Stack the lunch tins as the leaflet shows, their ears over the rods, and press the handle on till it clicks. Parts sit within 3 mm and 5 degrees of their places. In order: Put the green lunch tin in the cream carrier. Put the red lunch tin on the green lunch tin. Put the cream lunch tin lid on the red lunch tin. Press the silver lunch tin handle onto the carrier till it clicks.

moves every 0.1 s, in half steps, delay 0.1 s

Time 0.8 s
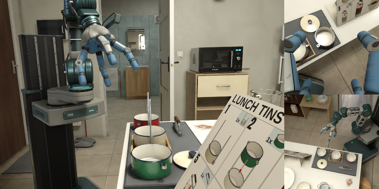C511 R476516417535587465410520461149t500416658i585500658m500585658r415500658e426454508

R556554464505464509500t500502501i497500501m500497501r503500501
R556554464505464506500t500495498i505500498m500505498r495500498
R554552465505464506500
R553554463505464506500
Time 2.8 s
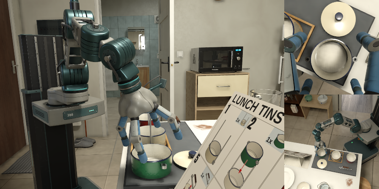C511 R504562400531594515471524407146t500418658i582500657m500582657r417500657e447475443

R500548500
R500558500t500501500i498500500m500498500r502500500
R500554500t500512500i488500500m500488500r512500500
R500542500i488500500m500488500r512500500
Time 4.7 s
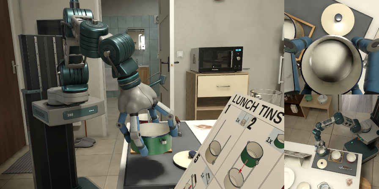C511 R504556400531594514469523408120t500430658i570500658m500569658r430500658e446473445

R501396515501516502500
R500402522500516500500
R500414531502514499500
R501432545502514499500
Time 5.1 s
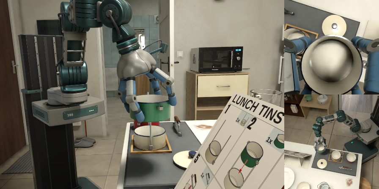C511 R504534403532594509458523412120t500430658i570500658m500569658r430500658e442467450

R500448556502512499500
R503458580500514500500
R501466594501516502500
R502468603501516502500
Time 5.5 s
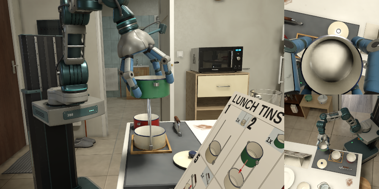C511 R504522415533594506449523417120t500430658i570500658m500569658r430500658e440459462

R502468598500516500500
R501472594500514500500
R501478585500512500500
R500492565500510500500
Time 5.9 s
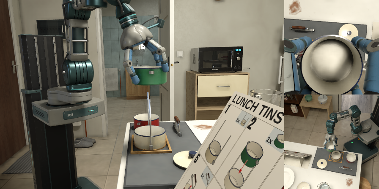C511 R505515436534594502439523424120t500430658i570500658m500569658r430500658e435453484

R499510546503508501500
R501538524503504501500
R501562506500502500500
R500576500
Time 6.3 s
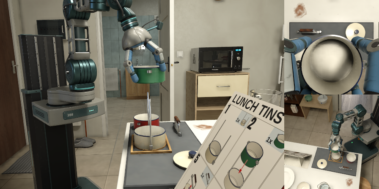C511 R505518447534594501435524428120t500430658i570500658m500569658r430500658e432452494

R497578499
R500564500
R500544500
R500522500
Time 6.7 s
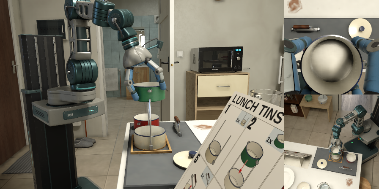C511 R505534447534594501434524428120t500431658i570500658m500569658r430500658e434452494

hold
R497500499
hold
hold
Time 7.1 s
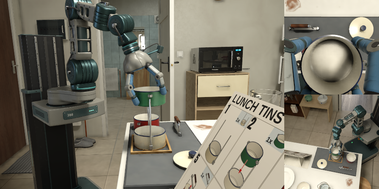C511 R505537447534594500435524428120t500431658i570500658m500569658r430500658e435452493

hold
R500500500501500502500
R500502500
R500506500
R500510500
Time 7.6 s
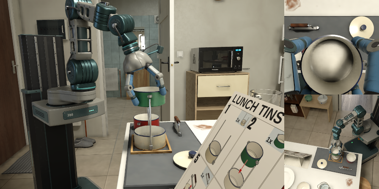C511 R505537447533594501434524428120t500431658i570500658m500569658r430500658e435452493

R500512500
R500512500
R500510500
hold
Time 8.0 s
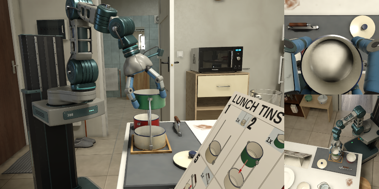C511 R505540447533594501434524428120t500431658i570500658m500569658r430500658e436452492

hold
R498500501
hold
R500502500
R500522500
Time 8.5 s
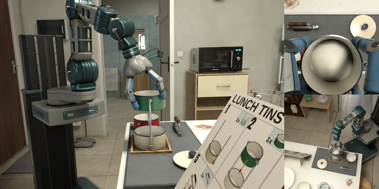C511 R505541447533594501434524428120t500431658i570500658m500569658r430500658e436452492

R500546500
R500562500
R500568500
R498566501
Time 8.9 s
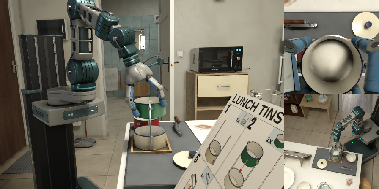C511 R505549447533594501434524428120t500430658i570500658m500569658r430500658e439453489

R498560501
R498546501
R500532500t500511500i482499500m500483500r517499500
R500516500t500504500i494500500m500494500r506500500
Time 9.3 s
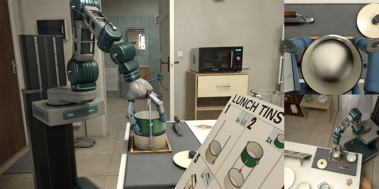C511 R505562447533594501434524428120t500430658i570500658m500569658r430500658e444454484

Rt500499500i501500500m500501500r499500500
Rt500497500i503500500m500503500r497500500
Rt500495500i505500500m500505500r495500500
Rt500494500i506500500m500506500r494500500
hold
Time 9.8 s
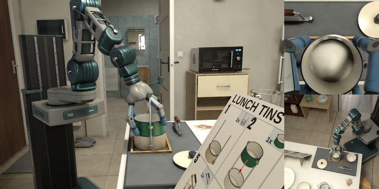C511 R505564447533594500434523428127t500427657i573500657m500572658r428500658e445454483

Rt500498500i502500500m500502500r498500500
hold
hold
R500474500t500495500i506500500m500506500r494500500
R500448500
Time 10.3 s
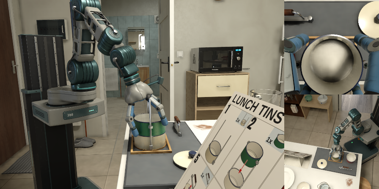C511 R505564447533594501434524428135t500423657i577500657m500576658r424500658e445454483

R500430500i505500500
R500426504499502498500t500498500
R499436523498508496500
R499452550499514494500
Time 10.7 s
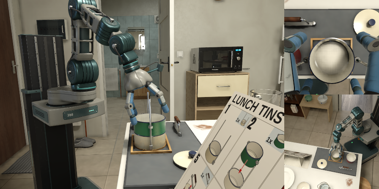C511 R505551447534594500434524429146t500418657i583500657m500582658r418500658e439452490

R498468578500520491500
R496478597499522489500e453506605
R495484607498524492500e450514607
R497486607500524496500
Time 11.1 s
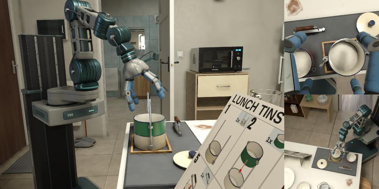C511 R504543462540592494427528438146t500417657i583500657m500582658r418500658e429452508

R496490601502522499500
R496496592503520501500e473514573
R499510572504516503500e509500579
R501526554503514505500e533490568
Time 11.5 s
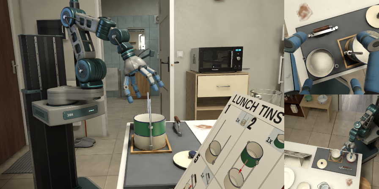C511 R503541483541591487418530452146t500417657i583500657m500582658r418500658e419456527

R500544538503514505500e545482544
R499570528502518508500e560478516
R499582516502518508500e569482494
R499574507502516508500e564492485
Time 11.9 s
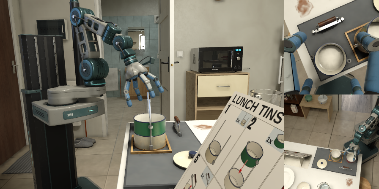C511 R503550493535592485411528463146t500417657i583500657m500582658r418500658e429453536

R498548501501512506500e545498486
R500522500
hold
hold
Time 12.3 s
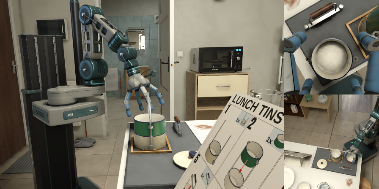C511 R503562494529594483407524471146t500417657i583500657m500582658r418500658e439452534

hold
R500500500
R500508500
R500528500
R500546500e539506484
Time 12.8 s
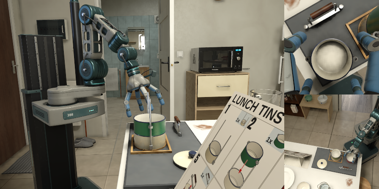C511 R503562494530594483407524470146t500417657i583500657m500582658r418500658e439452533

R500556500e550512483
R498554501t500511500i489500500m500490500r510500500e544516481
R499544498t500512500i488500500m500489500r511500500e534516482
R500530500t500512500i488500500m500489500r511500500e521512489
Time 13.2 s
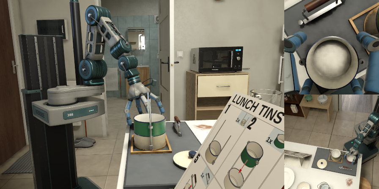C511 R503573494529594483407524470143t500419658i581500658m500581658r419500658e449454529

Rt500512500i488500500m500489500r511500500e510506497
Rt500501500i496500500m500489500r511500500
R498500501t500504501i493500501m500494501r506500501
Rt500510501i483500501m500485501r514500501
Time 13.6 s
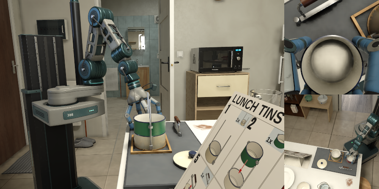C511 R503577494530594483407524470122t500430657i571500657m500571658r430500658e451456528

Rt500517500i474500500m500476500r523500500
hold
Rr523500499
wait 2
R500478500
R500450500e460490536
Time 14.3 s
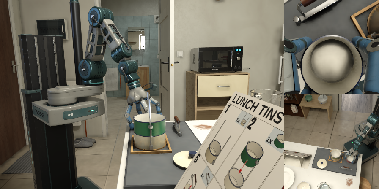C511 R503577494529594483407524470120t500431658i570500658m500570658r431500658e451456528

R499420498e443488555
R499402498
R501396497500492500500
R502394495501484502500
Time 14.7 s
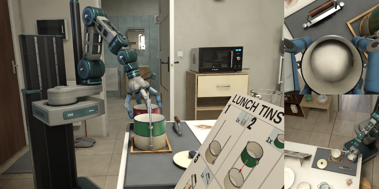C511 R503562494530594483408524470120t500431658i570500658m500570658r431500658e441453538

R501394488501480502500
R501396484501480502500
R500404475501482502500
R502414465501482502500
